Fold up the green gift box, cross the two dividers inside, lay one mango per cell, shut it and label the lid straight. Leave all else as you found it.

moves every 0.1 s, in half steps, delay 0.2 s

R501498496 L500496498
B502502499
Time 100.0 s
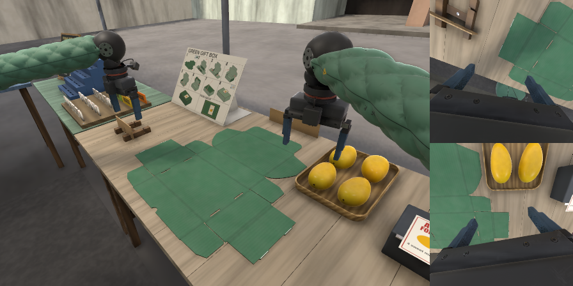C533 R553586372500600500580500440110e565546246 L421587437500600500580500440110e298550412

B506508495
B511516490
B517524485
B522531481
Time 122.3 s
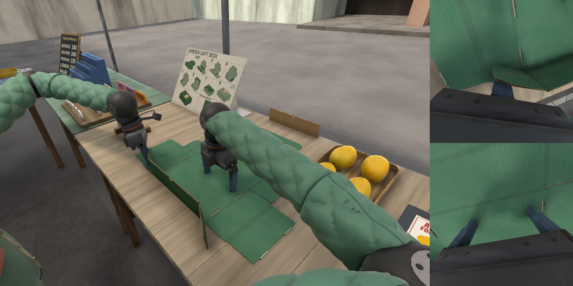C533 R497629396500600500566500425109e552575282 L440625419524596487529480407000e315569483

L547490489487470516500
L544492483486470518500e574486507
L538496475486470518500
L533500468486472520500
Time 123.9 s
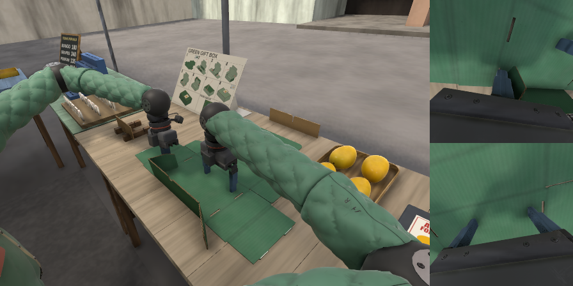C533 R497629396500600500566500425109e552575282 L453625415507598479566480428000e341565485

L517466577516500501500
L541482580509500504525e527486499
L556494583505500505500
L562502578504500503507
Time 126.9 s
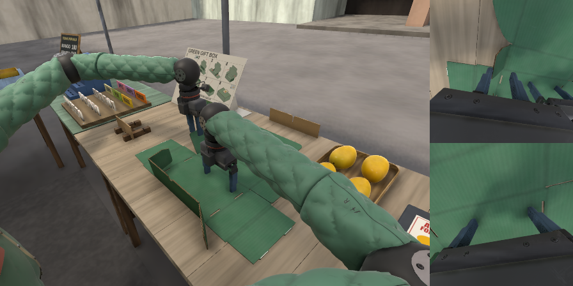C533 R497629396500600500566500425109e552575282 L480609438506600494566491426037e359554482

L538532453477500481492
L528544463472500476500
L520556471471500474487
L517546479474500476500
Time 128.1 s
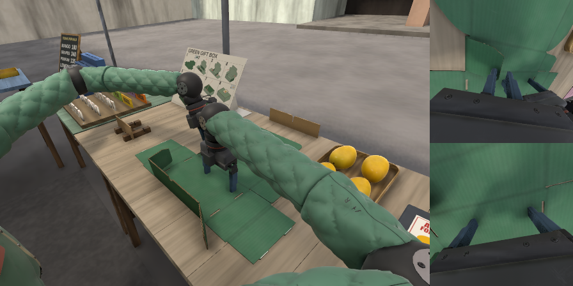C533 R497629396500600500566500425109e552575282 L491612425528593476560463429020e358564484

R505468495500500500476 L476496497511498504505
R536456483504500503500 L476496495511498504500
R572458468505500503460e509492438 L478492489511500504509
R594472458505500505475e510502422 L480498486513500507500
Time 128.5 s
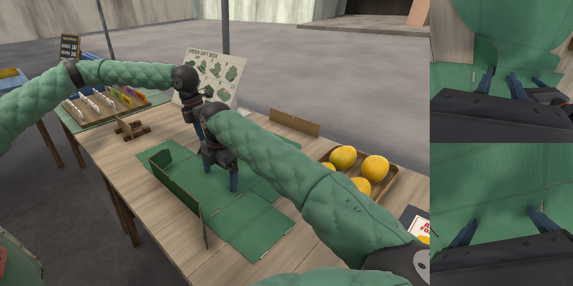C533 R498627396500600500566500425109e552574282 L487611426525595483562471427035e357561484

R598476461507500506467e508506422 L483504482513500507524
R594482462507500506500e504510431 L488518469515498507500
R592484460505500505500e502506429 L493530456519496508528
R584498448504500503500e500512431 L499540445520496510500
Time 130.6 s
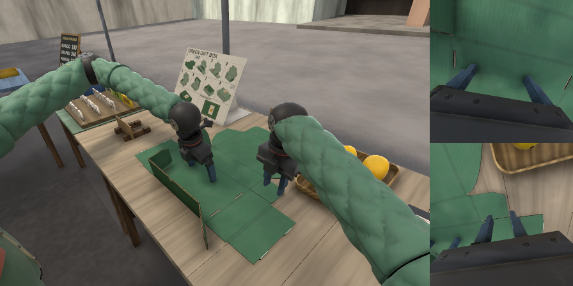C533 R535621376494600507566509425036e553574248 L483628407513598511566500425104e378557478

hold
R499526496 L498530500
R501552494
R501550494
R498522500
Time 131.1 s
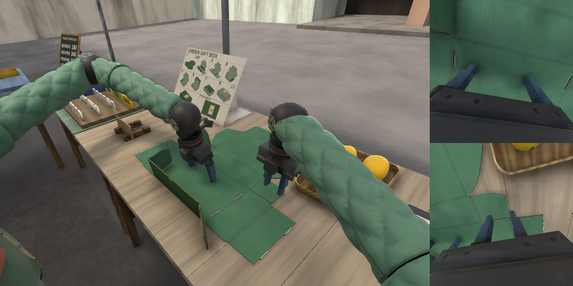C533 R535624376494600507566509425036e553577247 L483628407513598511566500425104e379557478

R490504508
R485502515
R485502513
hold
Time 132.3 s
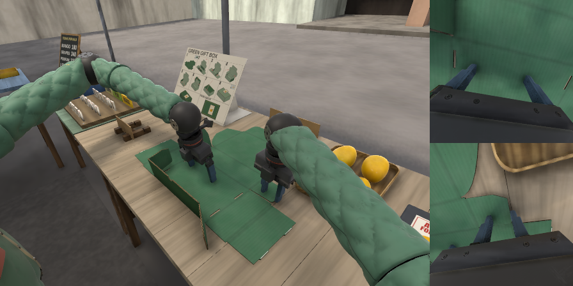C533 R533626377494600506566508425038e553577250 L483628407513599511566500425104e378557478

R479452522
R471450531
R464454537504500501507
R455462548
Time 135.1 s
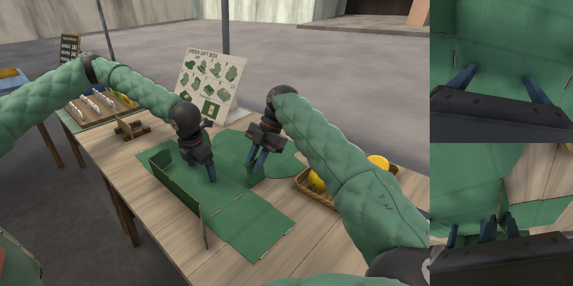C533 R522617392459586470564504424020e552573282 L483628407513599511566500425104e379556478

Re496494518
R498498498498500500500
R500498500500500500480
hold
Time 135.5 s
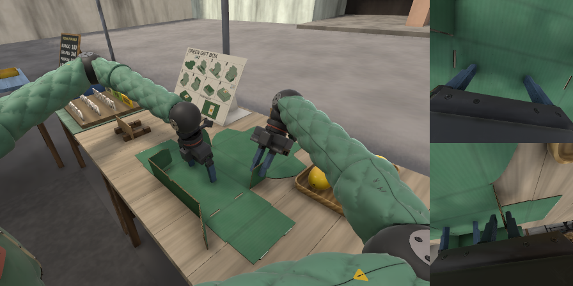C533 R524618390457582462566500425020e551569284 L483628407513599511566500425104e379556478

hold
hold
hold
hold
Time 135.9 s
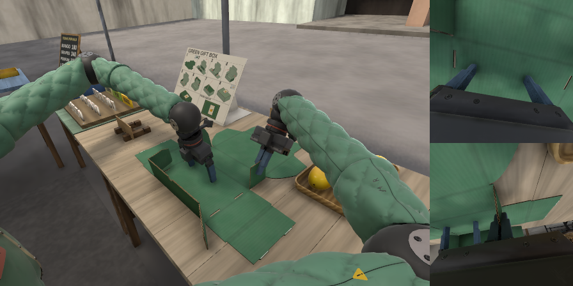C533 R525618390457582462566501425002e551569284 L483628407513598511566500425104e379556478

R488492489509500487500e500466488 L498532500
R478486479520500473500e502440460 L498532502
R470484469525500468500e503448444
R468488469524500472500
R466494468524498474500
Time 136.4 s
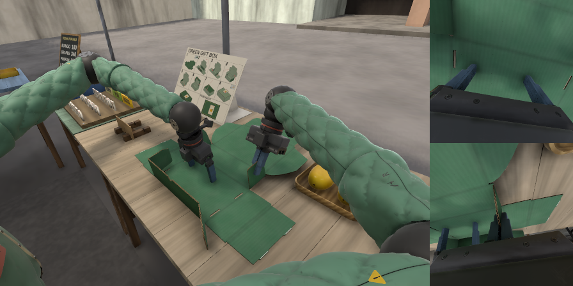C533 R521616387470592474566500425003e552560276 L483628406513599511565500424104e379556478

R466498468522498472500 L501532504
R464506468522498472500e505510456
R464512468522498472500
R465520470522498472500
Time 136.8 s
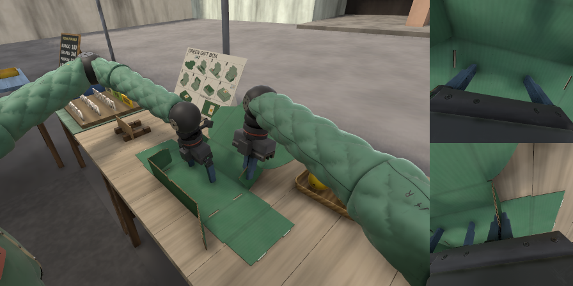C533 R516616382491599493565501424003e552558264 L483628406513599511565500424104e379556478

R469526473522498472500
R472532476522498472500
R476536479519500475500
R483538484511500484500
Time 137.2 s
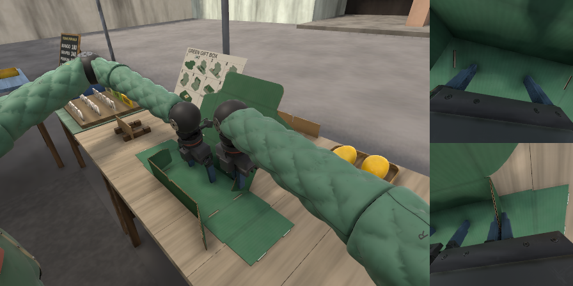C533 R510620377513598512566501425002e553559255 L483628406513599511565500424104e379556478

R489538492
R495540495e503516505
R498544498e502518509
R500546500e502520511
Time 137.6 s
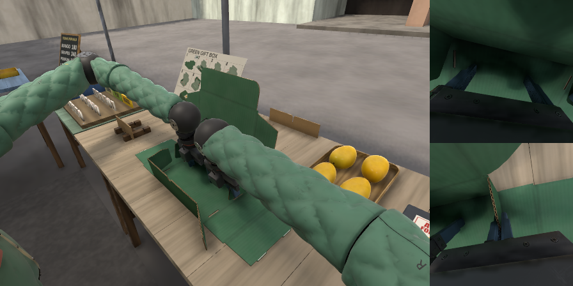C533 R508623375522596519566500425002e553561253 L483628406513599511565500424104e379557478

R502540502
R502532502
L500528502
L500500502
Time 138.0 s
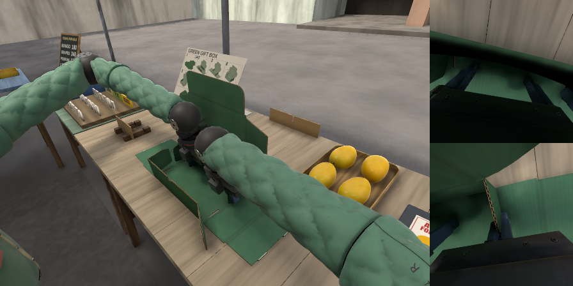C533 R507628375521596518566500425002e553563254 L483628406513599511565500424104e379557478

L498466502500498498474
L486428507
L471400512500498498460e461450502
L462400517500498500460
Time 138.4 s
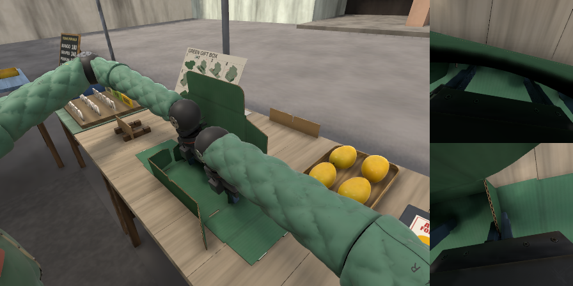C533 R507628375521596518566500425002e553563254 L482622407513598511566500425096e377554478

L459412522500500500462
L445440540498500502500
L431466557495500503485
L420486569495500503500e392518519
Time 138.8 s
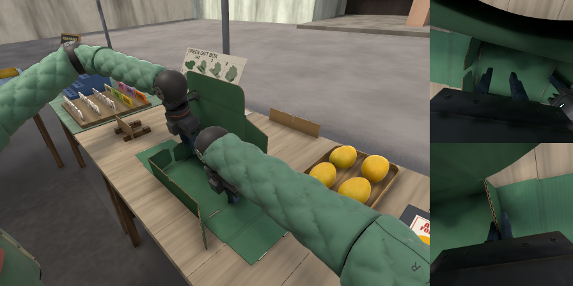C533 R507628375521596518566500425002e553562254 L475605411514598511566499425037e368547479

L420494571494500501488e387520514
L418500573493500503500e386524509
L418504573495500505500e391532506
R502526500 L420516569494500509500e402532502
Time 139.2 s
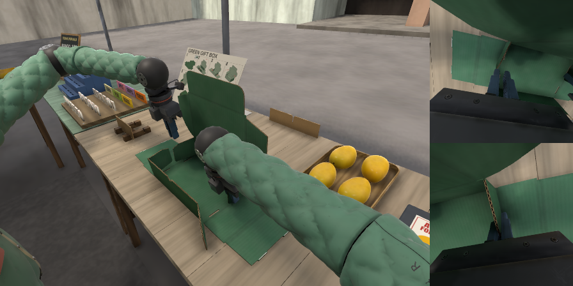C533 R507628375521596518566500425002e553562254 L457603427512599506566497425010e339550483

L420530569493500513490e413534498
L423540566493500515500e421532496
L426544562495500513500
L435558556498500510500
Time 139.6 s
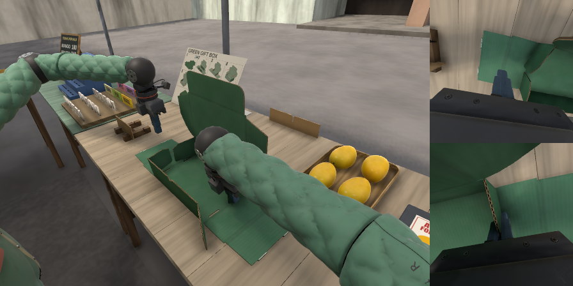C533 R507628375521596518566500425002e553563253 L440608442505600501566498425000e319557483

L452572547499500506500
L474576527
L489570512e494524501
L498550500e502510502
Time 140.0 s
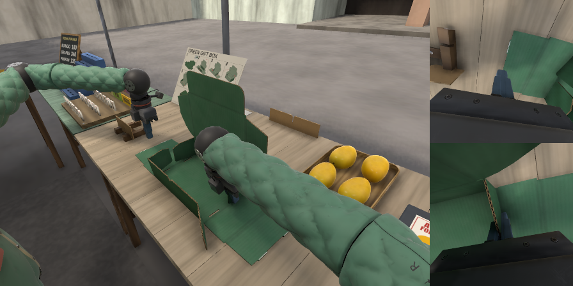C533 R507628375521596518566500425002e553563253 L430623452500600499566500425000e307565482

L503522496e505506503
L508506489
L513500484
L511500486
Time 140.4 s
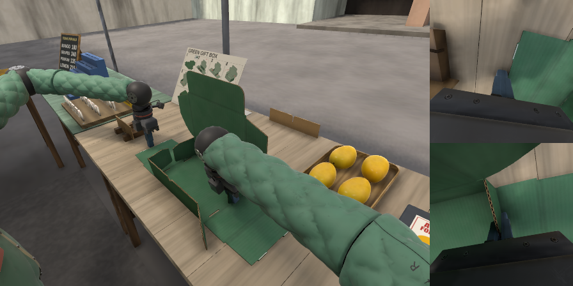C533 R507628375521596518566500425002e553562253 L430630452500600500566500425000e308566482

hold
hold
L507500495498502498500
L509498496
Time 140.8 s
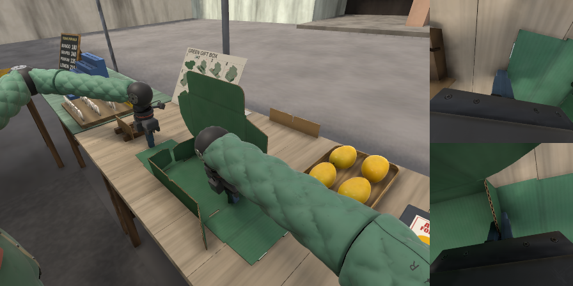C533 R507628375521596518566500425002e553562253 L430630451499600501566501425000e309566482

L509494496498502498500
L509488496
L507478493
L508470489
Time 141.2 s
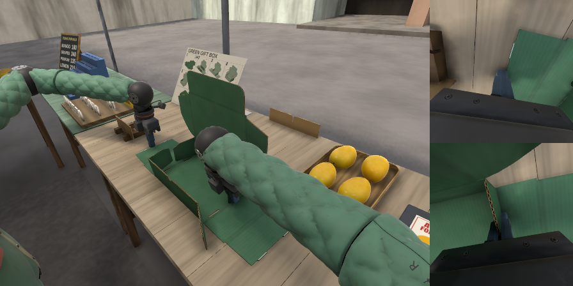C533 R507628375521596518566500425002e553563253 L431629452499600500565501424000e310566482

L511464486
L514460482
L519458477493500493500
L522464474486500487500e496494499
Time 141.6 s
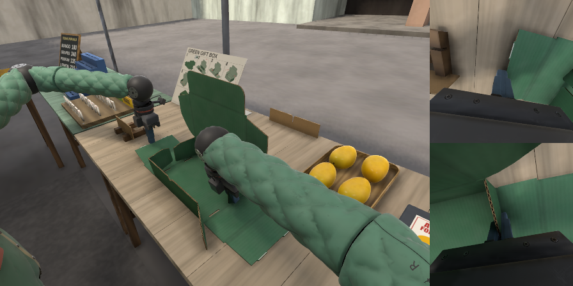C533 R507628375521596518566500425002e553562253 L432623451499600500565501424000e310565482

L522480472478500479500e480506496
L522502474472502476500
L522520472469502473500
L524532470469500473500
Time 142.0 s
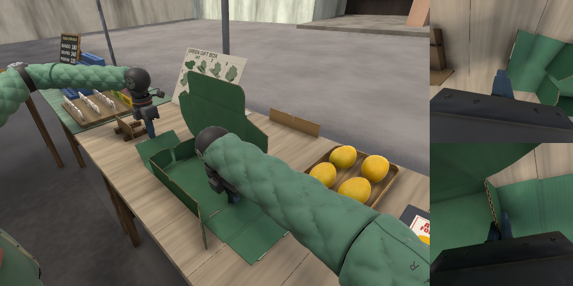C533 R507628375521596518566500425002e553563253 L435617447510599488564484425000e307564481

L522530472473498474500
L520530473476500477500
L520538473479500483500
L519532477484500487500
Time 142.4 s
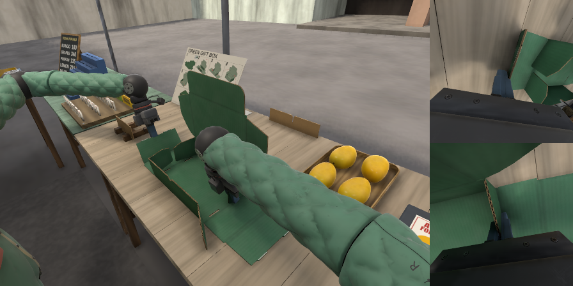C533 R507628375521596518566500425002e553563253 L440623442527591469559458431000e301571480

L511512486491500492500
L504498491
L504482493
L506470491
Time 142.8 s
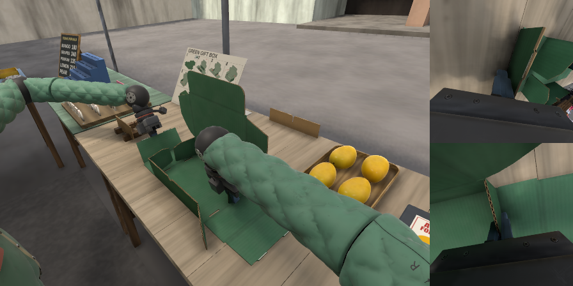C533 R507628375521596518566500425002e553562253 L442628439533586462556450435000e300574480

L509458486e518480504
L511452484e522478504
L519450477499500496500
L522454472493500493520
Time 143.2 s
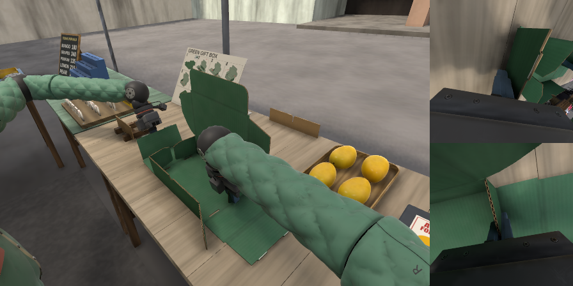C533 R507628375518597518566502424003e553563252 L443621437532587462557450434000e302571481

L522464472490500490500
L522474474486500489540
L522488472486500487526
L524496470486500487522
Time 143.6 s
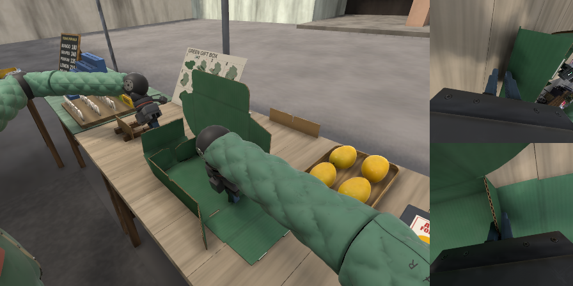C533 R508628375520597517565500424002e553563254 L447613433537582456553442438038e303571481

L525502468488500489500
L527502467493500494489
L530494461504500503500
R500526498 L535484458514500513482e576466516
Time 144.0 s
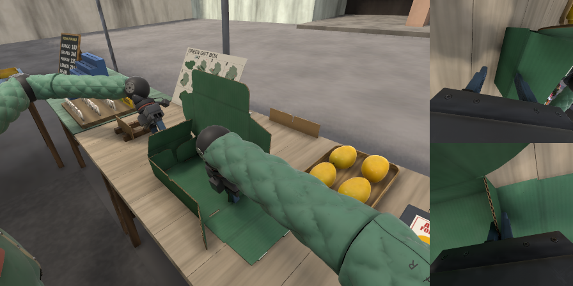C533 R508628375520597517565500424002e553563254 L452613428543575450549434443060e304573481

L535480458521500519500
L530488461523500519500
R498526500500498500500 L525502466526500522500
L517514479528500524500
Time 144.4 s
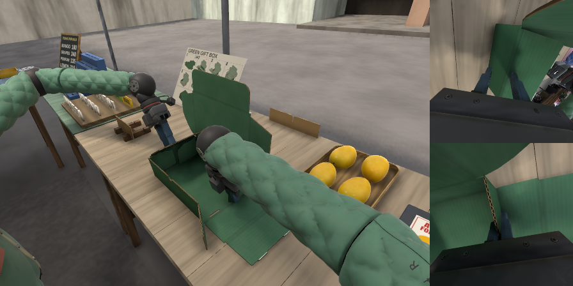C533 R508628375520597517566500424002e553563253 L458610421537583457554444438040e316568484

L508518489531500527500
L503518495531500527500
L503522495531500527500
L503526496529500526495e588460491
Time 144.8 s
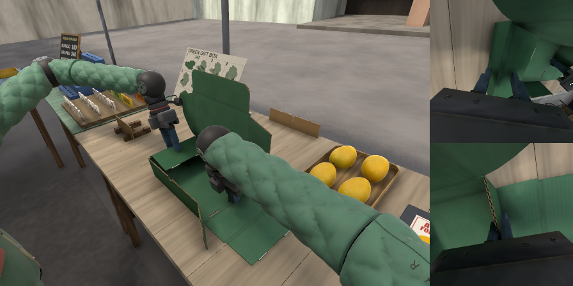C533 R508628375520597517566500425002e553563254 L461613417520595477562470428042e337557484

L502528498532500525500
L500526500531500519500
L501522504529498500500
L503518507528498483494
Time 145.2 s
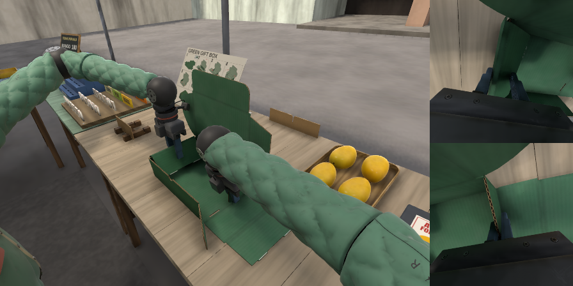C533 R508628375520597517566500424002e553562254 L462618417504600498565496424038e352550482

R498526500 L502514509526500473500
L504514509526502471500
L506514509526500471500e491504502
L504512509524500472485
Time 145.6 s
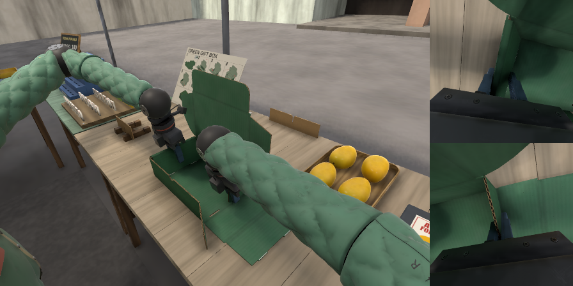C533 R508628375520597517566500425002e553562254 L462622418520597517565500424032e351550482

L498506510516500483500
L494506511506500493490
L491508513502500500490
L491508514504498503490
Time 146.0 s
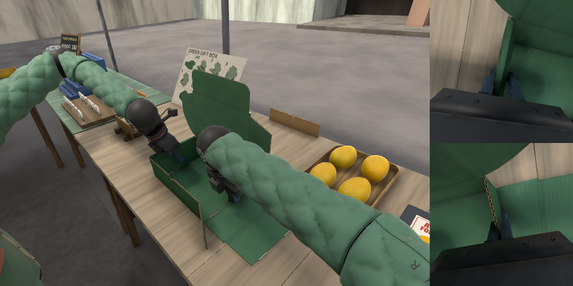C533 R508628375520597517566500424002e553563254 L463623420533591526565498424025e348551483

L491508514504498503490
L491508514504498503490
L491508513503500505490
L494508511505500505490
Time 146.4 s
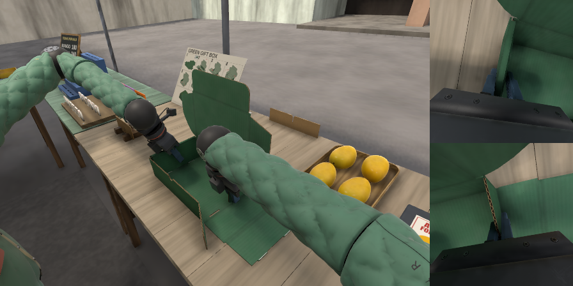C533 R508628375520597517566500424002e553563254 L462623420534590526565497424020e346551483

L494508511505498505491
L494508509503498505491
L494508509503498505491
L494508509504500503492
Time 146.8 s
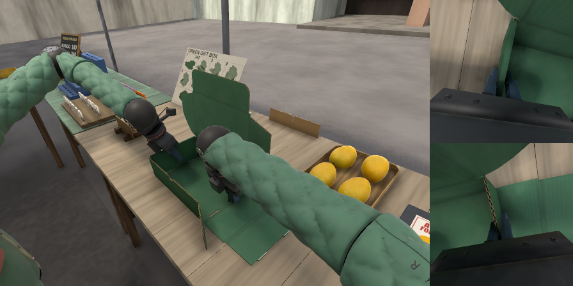C533 R508628375520597517566500424002e553563254 L462623420534591526565498424017e347551483

L494508509504500503492
L494508509503500505492
L496508507505498505512
L502510500
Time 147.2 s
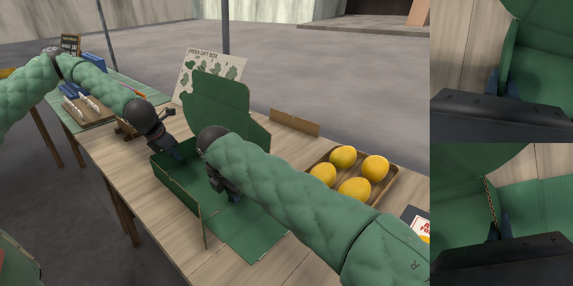C533 R508628375520597517566500424002e553563254 L462623421534590526565497424014e346551483

L505510495
L505508495502500502500
L500498498500500502474
L495496505500500500500
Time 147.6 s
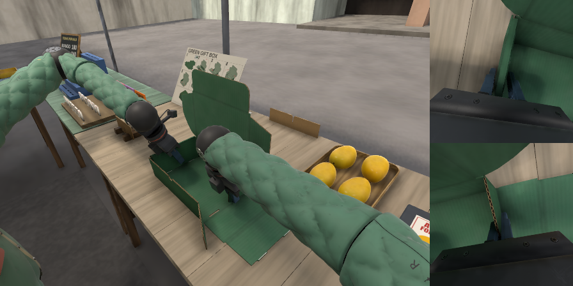C533 R508628375520597517566500424002e553563254 L463624420532591527565499424026e349551483

L490496508
L492498509
hold
hold
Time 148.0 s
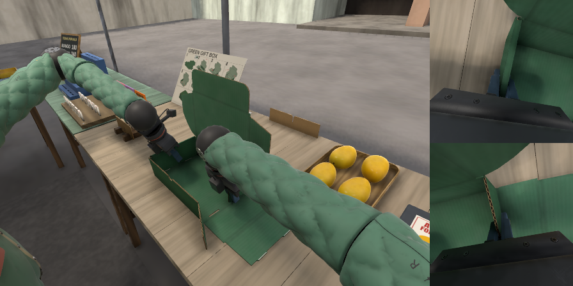C533 R507628375520597517566500425002e553563254 L462624421532591527565500424009e347552483

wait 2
L498506502500500500506
L498514502
L498524502e506510501
L498532502
L500532502
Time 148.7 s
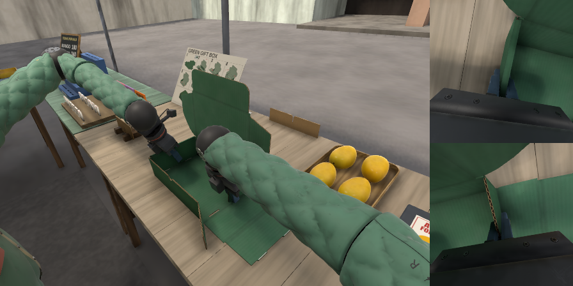C533 R507628375520597517566500424002e553563254 L462625421532591527565500424010e348552483

L500536502
L499534504
hold
hold
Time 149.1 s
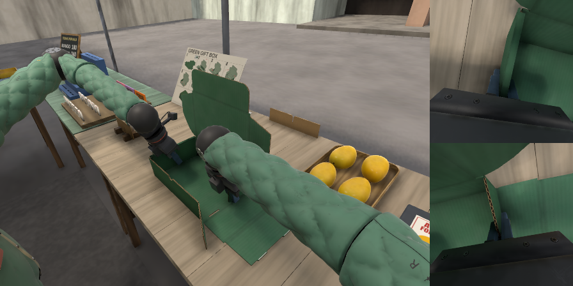C533 R507628375520597517566500424002e553563254 L461627421530592526565500424010e348552483

R500518498 L503528505506500493490
R500508500 L505524505
R498500500
R498492502500498500527
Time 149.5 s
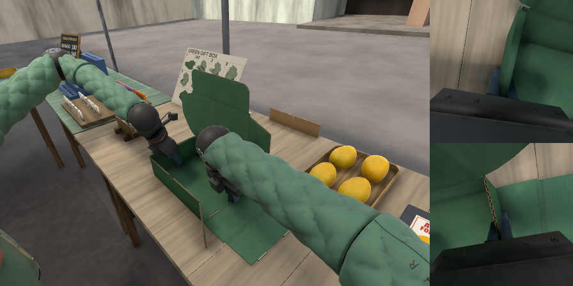C533 R507628375520597517566500425002e553563254 L461627421530592525565500424009e348553483

R498490502
hold
hold
R498492498500500502500
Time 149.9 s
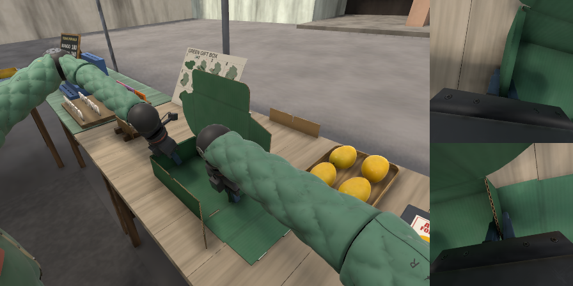C533 R507627375519597517566500425028e553562254 L461627421530592525565500424009e348553483

R497456495494500507500
R494418491489500512500e496464499
R488400487487502516500e493452503
R482404480484502517492
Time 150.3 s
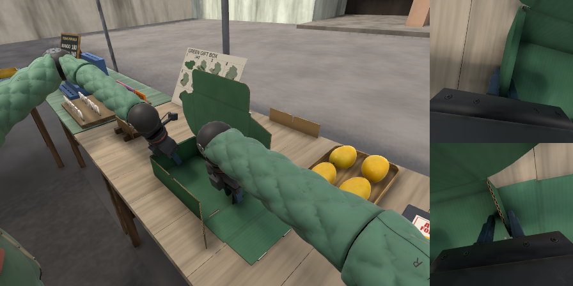C533 R507624375517597516566500425029e553561254 L461627421530592525565500424009e348553483

R463434460485500521500
R443458439487500526484
R428480424488500528500e497506463 L505524503
R423488419488500528495e499512455
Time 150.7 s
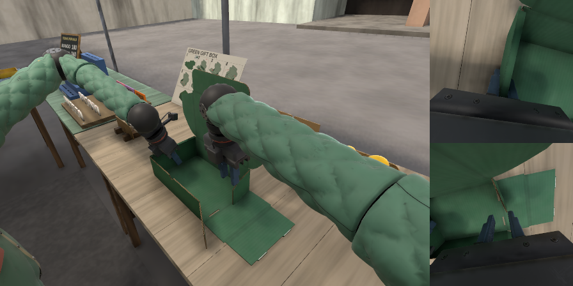C533 R503606370505600506565501424028e551553252 L461627421530592525565500424009e348553483

R416496420490500527500e499516455
R416502422493502523493e499520457
R418506424494502519500e498518459
R425516429494502517500e497520463
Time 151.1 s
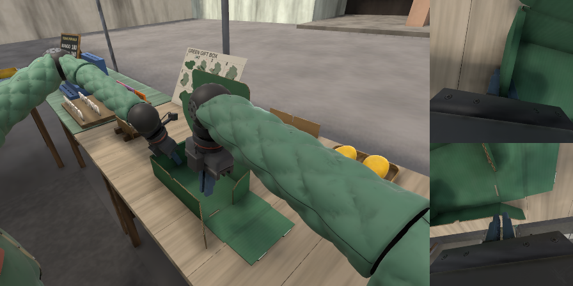C533 R487603354486599499565508424007e551554243 L461627421530592525565500424009e348553483

R448552455495500513500e502534478
R481588482499500506500
R517594497506500499500
R541578500514502491500
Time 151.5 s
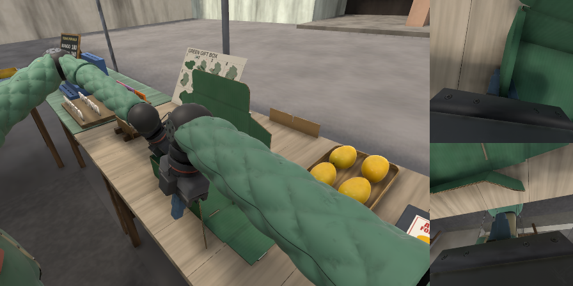C533 R473607341475597496563513423000e550558235 L461627421530592525565500424009e348553483

R561550502524502484500
R572532507531500480500 L505524503506500493500
R578516516533500480500e482520427
R575506532530500484500e485510452
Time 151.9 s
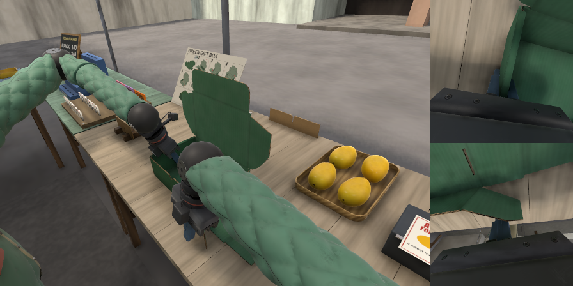C533 R482625341481598507563518425000e549569223 L461627421529592525565500424009e348553483

R565494560520500492500e501504504 Le508514502
R548488583506500499500e518500561
R518484600492500511500e528490610 Le509512504
R483494594482500519500e525490636
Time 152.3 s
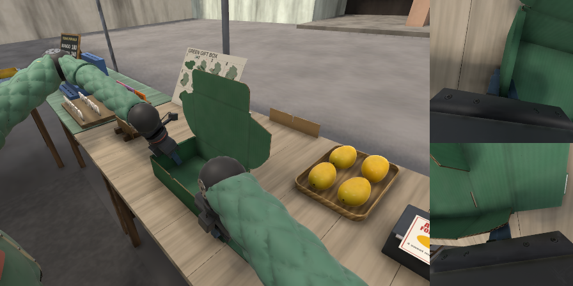C533 R497625350489596524565525428000e549570222 L461627421529592525565500424009e348552483

R449502579476500519500
R429508559476500519500
R426512532481500512500
R438512514488500508500 L505524503
